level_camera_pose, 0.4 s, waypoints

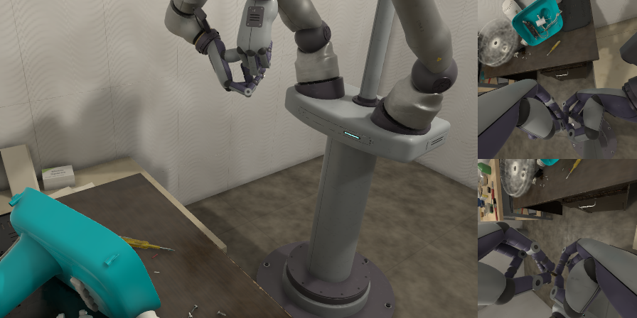R 83 340 1000, 99 4 -12, -10 85 -51, 0, tips 18 42 113, 24 57 114, 5 32 81, -11 28 72. L 59 308 980, 26 81 52, 25 -58 78, 1, tips 16 -42 137, 23 -60 139, 6 -60 138, -11 -29 85. Camera 1340, 3 49 87, 100 -5 0
R521585500599504488490585449000t500500500i500500500m500500500r500500500 L515577495526581552525442578001t500500500i500500500m500500500r500500500

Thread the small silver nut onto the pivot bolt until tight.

Rt500503497i500497499 L515577495525581552538442572000t501496499i500505498m500502499r500501493
